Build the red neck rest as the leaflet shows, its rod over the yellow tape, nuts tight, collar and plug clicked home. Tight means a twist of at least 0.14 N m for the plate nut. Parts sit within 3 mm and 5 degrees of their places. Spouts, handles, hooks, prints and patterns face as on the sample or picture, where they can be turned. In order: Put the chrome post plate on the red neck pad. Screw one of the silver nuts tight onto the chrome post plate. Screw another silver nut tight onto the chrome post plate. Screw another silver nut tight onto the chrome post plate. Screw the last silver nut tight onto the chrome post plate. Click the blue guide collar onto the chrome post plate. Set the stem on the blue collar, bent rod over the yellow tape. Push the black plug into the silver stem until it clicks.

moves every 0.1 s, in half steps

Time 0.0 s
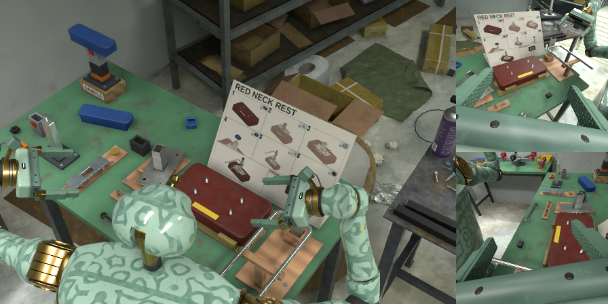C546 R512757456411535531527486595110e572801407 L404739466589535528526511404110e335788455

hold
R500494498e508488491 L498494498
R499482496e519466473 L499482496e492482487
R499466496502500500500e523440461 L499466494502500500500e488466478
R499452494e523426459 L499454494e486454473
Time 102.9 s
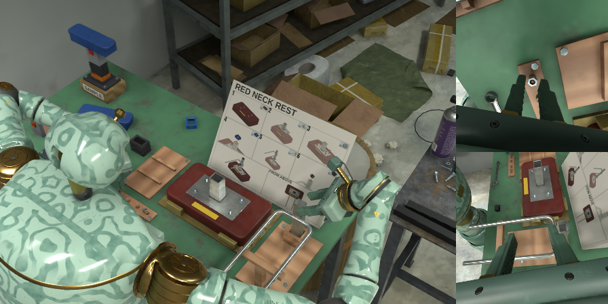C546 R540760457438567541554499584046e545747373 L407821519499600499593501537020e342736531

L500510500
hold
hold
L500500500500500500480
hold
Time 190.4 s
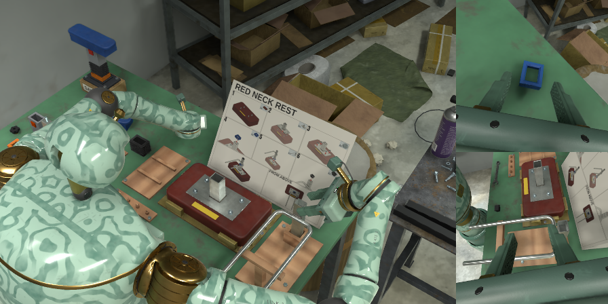C546 R540760457438567541554499584046e545747373 L460817594495564577600500506059e408740529

L500502500500500500494
L500508510
L499518520
L497526530
L496530534500500500495
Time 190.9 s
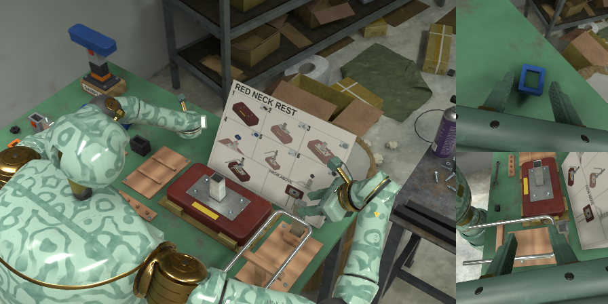C546 R540760457438567541554499584046e545747373 L460822599495564576600500506048e409745528

L497524530
L499516520
hold
L500500502
hold
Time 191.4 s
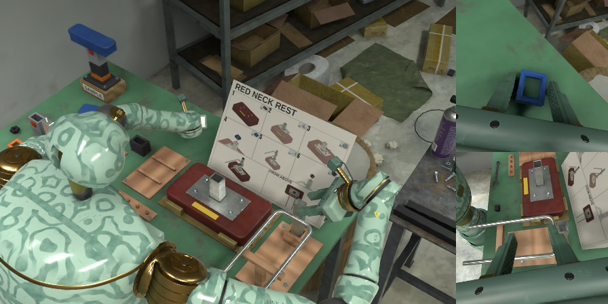C546 R540760457438567541554499584046e545747373 L460825602495564576600500506048e412751525

L498500500500498500460
L498500500500498500460
L500500498500500500460
L500498500500502500490
L500498500500500500490
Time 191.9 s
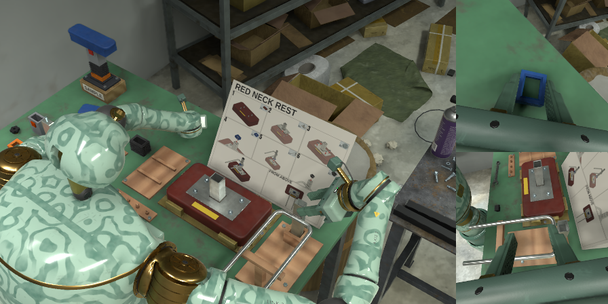C546 R540760457438567541554499584046e545747373 L460825602495564576600500506036e412751524

L498498500500500500490
hold
hold
hold
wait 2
L500480498
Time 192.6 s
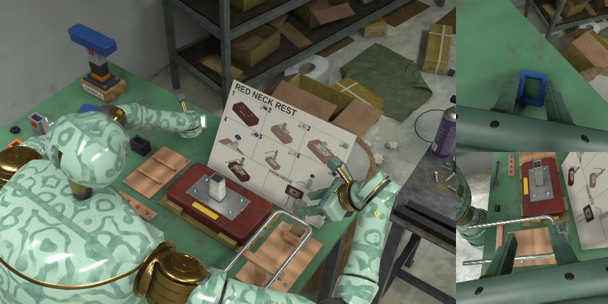C546 R540760457438567541554499584046e545747373 L460825602495564576600500506036e412751525

L501462496500502500500
L507446483496514501500
L510442467491526503500
L512438455489534502500
L513442449488536502500e445424527
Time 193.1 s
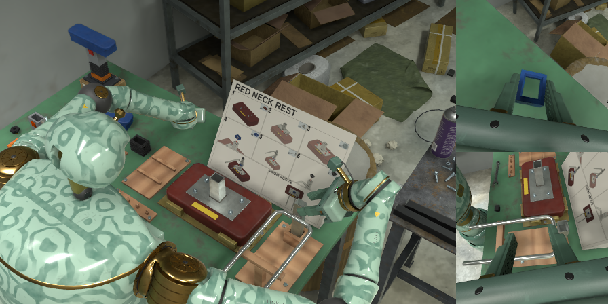C546 R540760457438567541554499584046e545747373 L462812596506568573600501491036e402736532

L515444446487538504500
L513446445487540504500
L513446445487540504500
L513450445489540502500
L513454445491540503500
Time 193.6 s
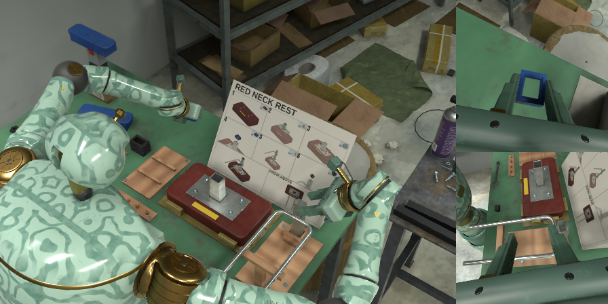C546 R540760457438567541554499584046e545747373 L465800584525575562592502461036e389721536

L513458445491540503500
L513462445493540503500e457484503
L512466443496542501500
L512472443498542500500
L511476445498542500500
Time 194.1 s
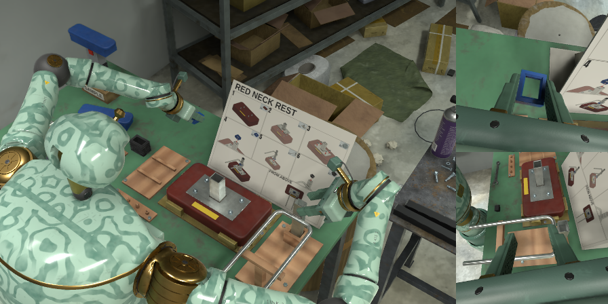C546 R540760457438567541554499584046e545747373 L469789568545578543569500428036e379716536

L513478445500540502500
L511476445500540500500
L510478443500540500500
L510480443500540500500
Re500502500 L510480443500540500500e490484496
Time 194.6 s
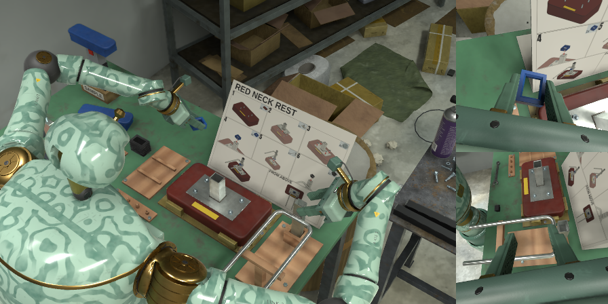C546 R540760457438567541554499584046e545747373 L472784554556579525539501408036e374713535

L510480443500540500500
L508480442500542500500
L508484442498542498500
L508490442499540496500
L508494442499540494500
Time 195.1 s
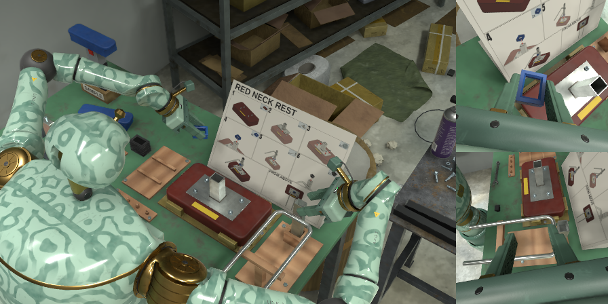C546 R540760457438567541554499584046e545747373 L474780541562578504507500400036e372712535

L507500444497540493500
L507504444497540491500
L507508444498540489500
L507510444496538489500
L505512446496538489500
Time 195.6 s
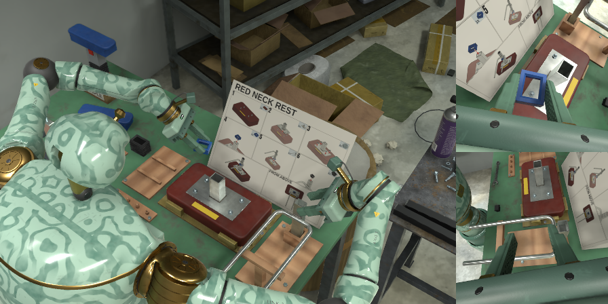C546 R540760457438567541554499584046e545747373 L477781524565573477469498405036e371721537

L505514446496538487500
L505514448496538487500
L504512452496534489500
L502508462497526491500
L502506474499518494500
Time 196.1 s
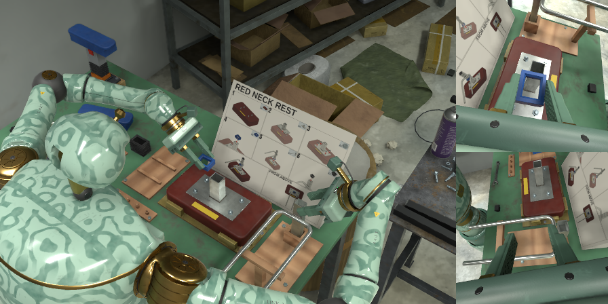C546 R540760457438567541554499584046e545747373 L478784512561565455441499419036e374732538

L500502488
L499500496
hold
hold
L510502491
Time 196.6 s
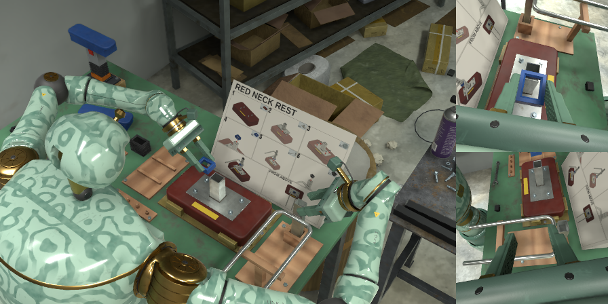C546 R540760457438567541554499584046e545747373 L478785510560564453438500421036e374733538

L519506483
L529508474
L533508473498502500500
L526508476
L517510485
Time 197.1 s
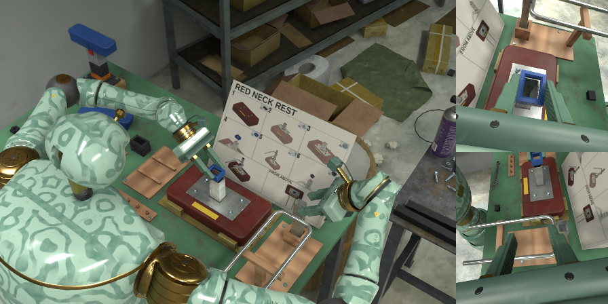C546 R540760457438567541554499584046e545747373 L486787504560564452437499422036e382734537

L508512491
L502514498
L500516500
L500514500
L500510498
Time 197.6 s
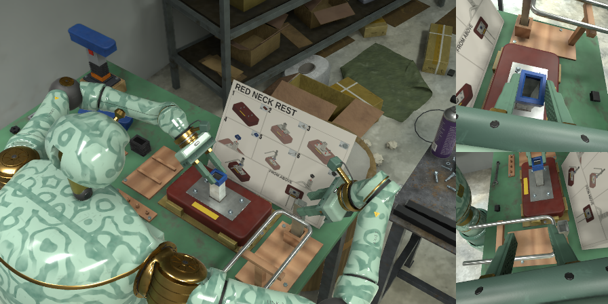C546 R540760457438567541554499584046e545747373 L486791504560564452438500422036e384736537

hold
hold
hold
L500504500
L500512500
L498516500
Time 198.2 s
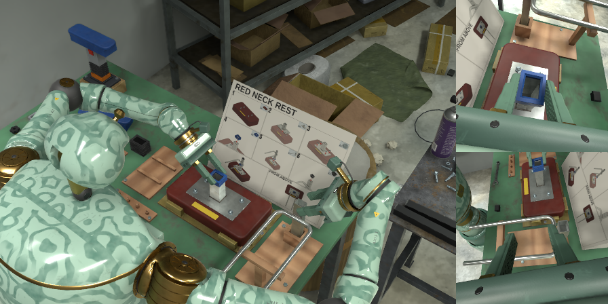C546 R540760457438567541554499584046e545747373 L486791504560564452438500422036e384737537

L498524500
L500530500e506506499
L500536500
L500542500
L500548500
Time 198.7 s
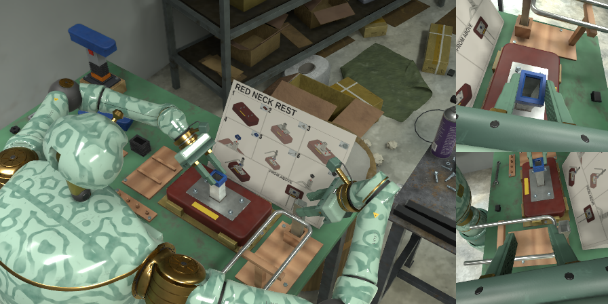C546 R539760456438567541554499584046e545747373 L486792504561563451438500422036e384737537

hold
hold
L503502505500500500500
R503502505
L503502505500500500500
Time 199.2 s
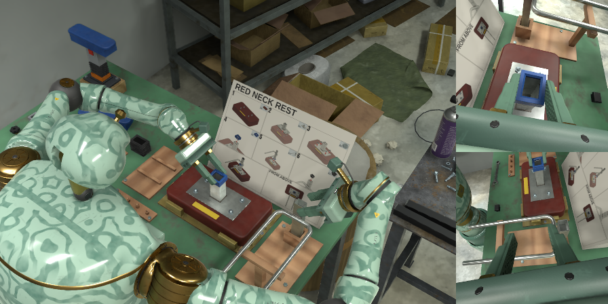C546 R540760457438567541554500584046e545747373 L487792504561563451438499422036e383738537

L502504502
hold
L502502502
L500500502
L498500500
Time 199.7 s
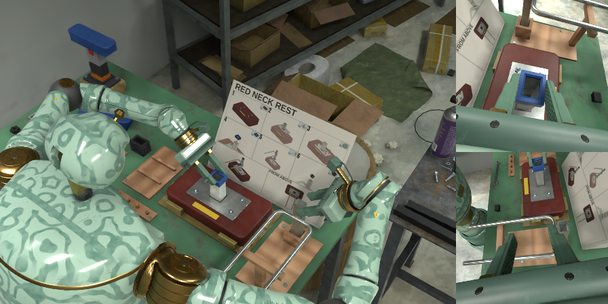C546 R540760457438567541554499584046e545747373 L487792504561563451438500422036e383737537

L498498500
hold
L498496500
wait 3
L498498500500500500520
hold
L498500500
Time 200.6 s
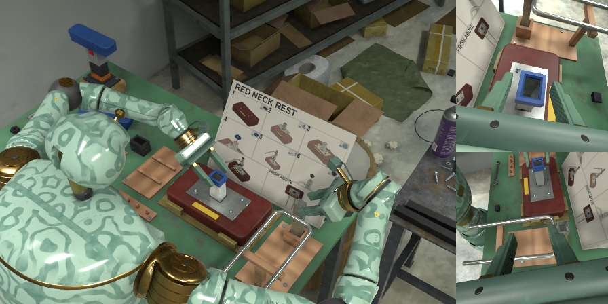C546 R540760457438567541554499584046e545747373 L487791504561563452438500421056e383737537

R500500500
hold
hold
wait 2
L489488506
L477474514
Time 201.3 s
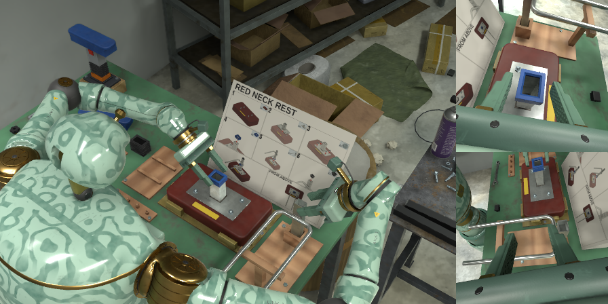C546 R540760457438567541554499584046e545747373 L485790505561563451438500422056e382737537

L461460518
L446458507500502500494
L433470479502502502500
L421490448502500502495
L419506428502500502500e440476496
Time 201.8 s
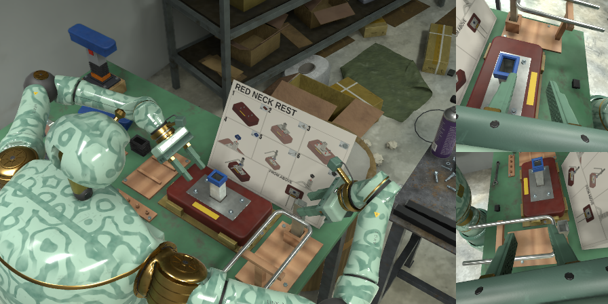C546 R540760457438567541554499584046e545747373 L469784500561564452438500422045e368731537

L422518420502500502500e454476494
L435536418501500504500
L445552418501502504500
L455564419501502504500
L463572421501502504500
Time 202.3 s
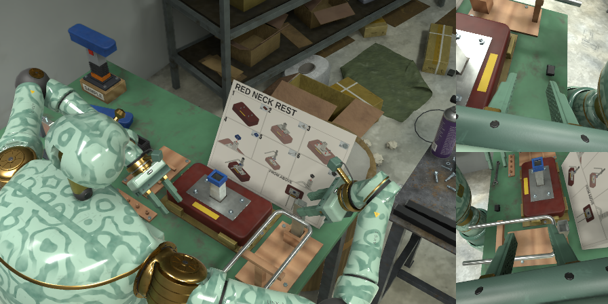C546 R540760457438567541554499584046e545747373 L454796479558566453438500422045e363728537

L474576423501500504500
L488572427504498503500
L509564435504498503500
L528554444504500503500
L532540457
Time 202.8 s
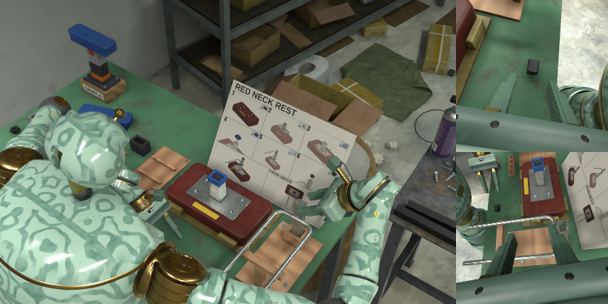C546 R540760457438567541554499584046e545747373 L455813461556569454437499422045e373752535

L525526470
L512512486502500500500
hold
hold
L509508493500498500494
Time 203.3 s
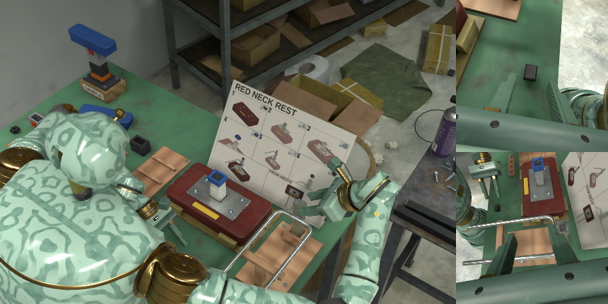C546 R540760457438567541554499584046e545747373 L458815459556570455438500422045e378757533

L521516485500498500491
L528524478500498500500
L528528478500498500497
L521524481
L514516488e518512491
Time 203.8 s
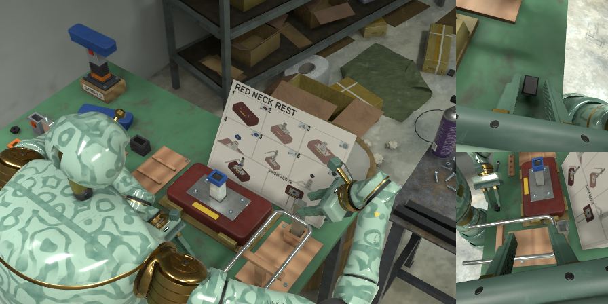C546 R540760457438567541554499584046e545747373 L465821454556570456439499421033e385764529

L507508495e511502496
hold
hold
L498500500500500500467
hold
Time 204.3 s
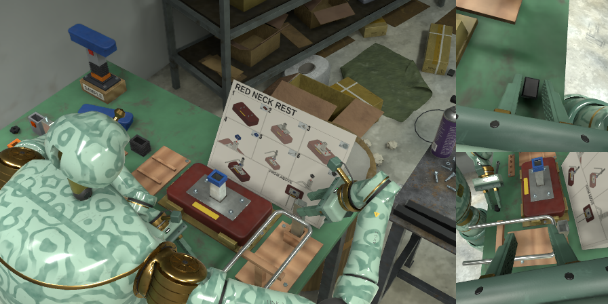C546 R540760457438567541554499584046e545747373 L465822453557570456439500421021e386765529

hold
hold
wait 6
L498484500
L497464504
L492442521500502498500
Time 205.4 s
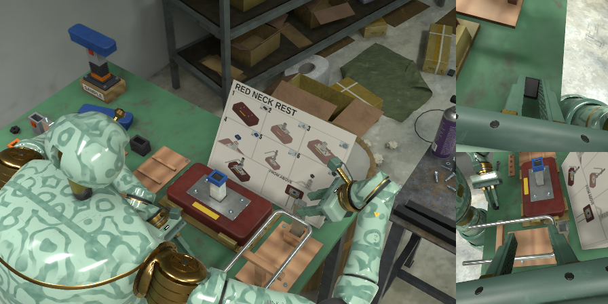C546 R540760457438567541554499584046e545747373 L465817454557570456439500421020e386763530

L487430542
L480424560498504500500e462404536
L477422567498504500500e454390533
L476420571500504500500
L476420573500504500500
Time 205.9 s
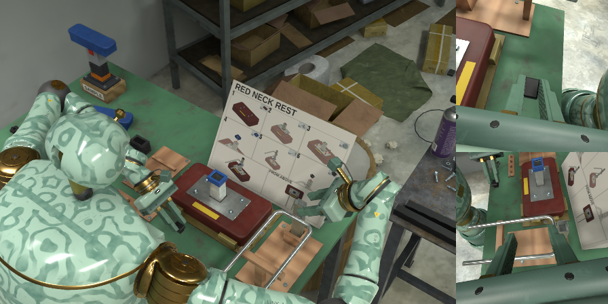C546 R540760457438567541554499584046e545747373 L459798471556569454437500423020e375739537

L476420573500504500500
R500502500 L476420573498504498500
R503512509500502500500 L476418573498504498500
R507524519498504500500 L478418573498504498500
R513540533498506498500 L476420573500504500500
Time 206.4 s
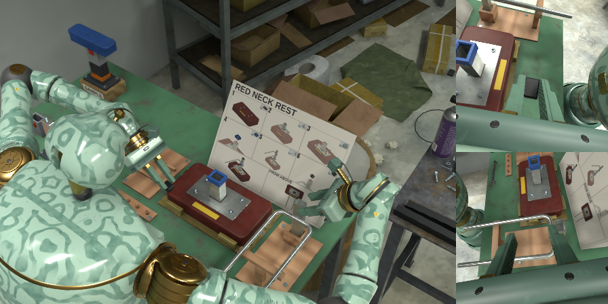C546 R541764459438567541556500583046e545748375 L453777490556568452434500424020e355723535

R517554541498506498500 L476420573500504500500
R519560544498508498500 L476422571498504500500
R519558544500508498500 L479430565498504500500
R514546535500508498500 L484446550498504500500
R510532524 L488464533
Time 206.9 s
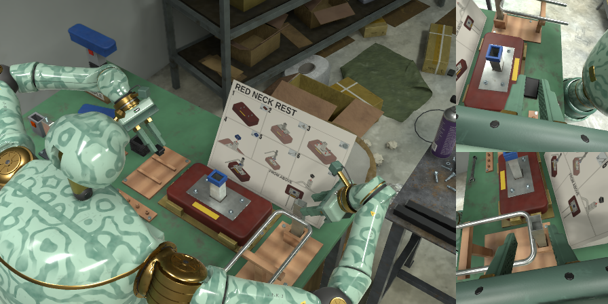C546 R546777470442568545561500579046e544754383 L447759506554567449432499427020e345721531

R506516511 L495482515
R502504502
hold
hold
R493506505
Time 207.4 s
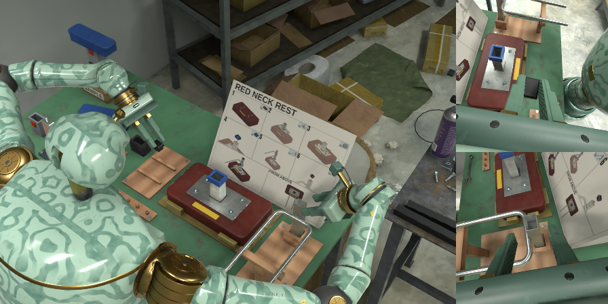C546 R546779471442568545561499579046e544755384 L447758507554567449432499427020e345721531

R486514512498502500500
R477524516
R472530520
R472530520
R477524516500500500486
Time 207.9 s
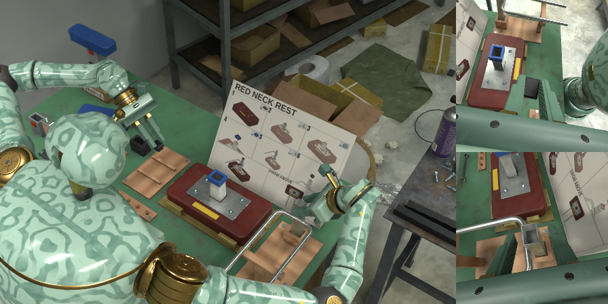C546 R540786476443568545562500579040e543758386 L447758507554567449432499427020e345721531

R482518513
R488512510
R493506503
R498502500
hold
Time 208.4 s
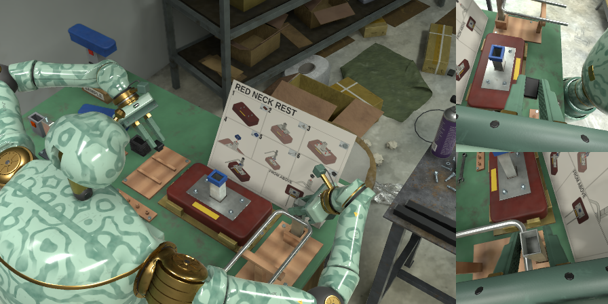C546 R538788477443568545562500579032e542760387 L447758507554567449432499427020e345721531

R500500500500500500467
hold
hold
hold
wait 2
R500482498
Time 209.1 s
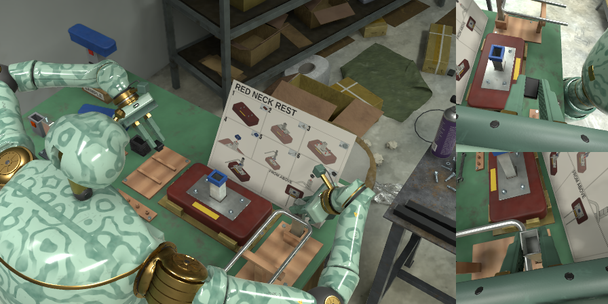C546 R538788478443568545562500579021e542760387 L447758507554567449432499427020e345721531

R500464498
R498442500
R498428500
R491428503
R480434511
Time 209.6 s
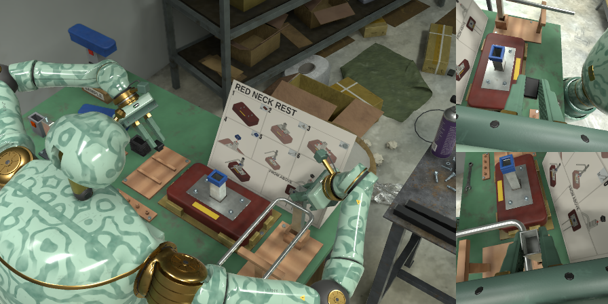C546 R537774478443569545562499579021e544755388 L447758507554567449432499427020e345721531

R453446525
R429452539
R417452545e492506547
R418442543
R422432540498498502500
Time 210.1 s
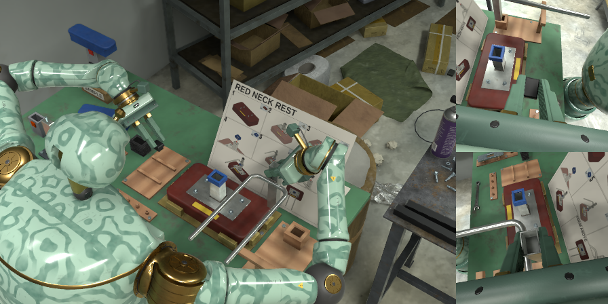C546 R521762487443569546562499578021e543755398 L447758507554567449432499427020e345720531

R427426538
R429422537
R431424537
R429432537
R427444538
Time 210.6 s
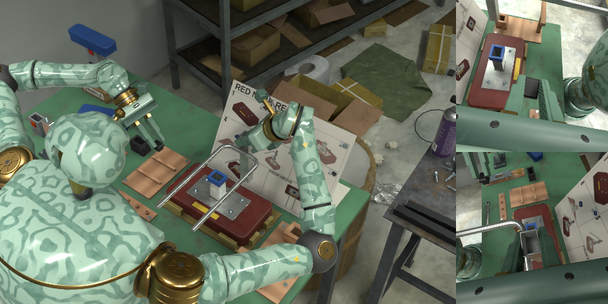C546 R501743499443569545562499578021e540747414 L447758507554567449432499427020e345720531

R427472536500498502500
R431500535
R438522532
R445530527e472526536
R456528521e475526530
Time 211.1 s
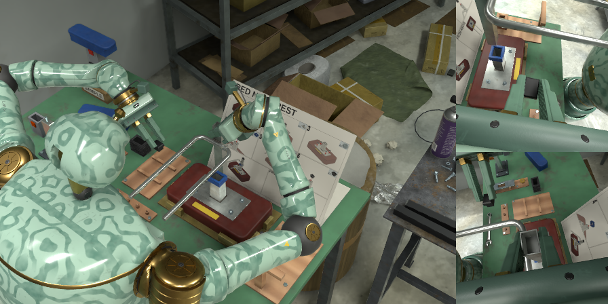C546 R484746508443568546562498579021e534748425 L447758507554567449432499427020e345720531

R469520515e485516520
R483510505
hold
hold
hold
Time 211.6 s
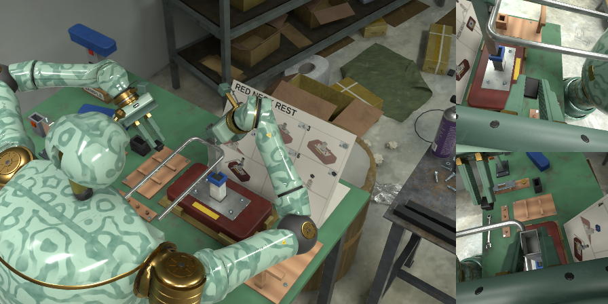C546 R481748509443568545561499579021e532751428 L447758507554567449432499427020e345721531

R500496498495500503500
hold
R499496496
R499498492495502503500
R499498492
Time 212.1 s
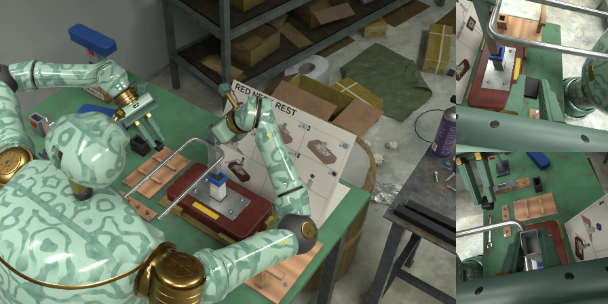C546 R481749509443569545562500579021e532751428 L447758507554567449432499427020e345721531

R499498494496500501500
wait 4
R499496496
hold
hold
hold
R499494496497500504500
hold
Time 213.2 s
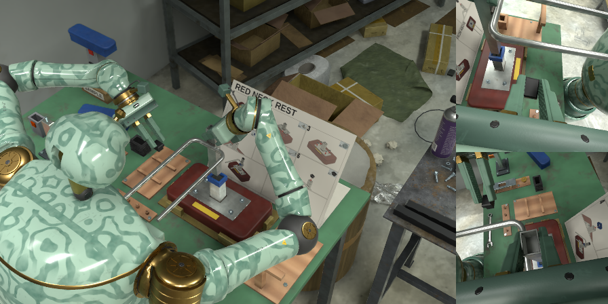C546 R481749508443569545562500579021e532751428 L447758507554567449432499427020e345721531

hold
hold
R503504494
R507512493500500502500
R505516493
R503512494
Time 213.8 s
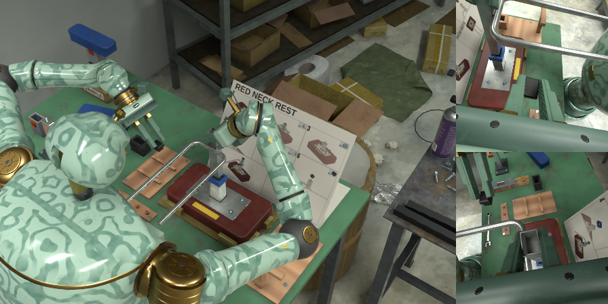C546 R482751508443568546562499579021e533753426 L447758507554567449432499427020e345721531

R501510496495500503500
R498510498
R498510498
R499508496
R499504496
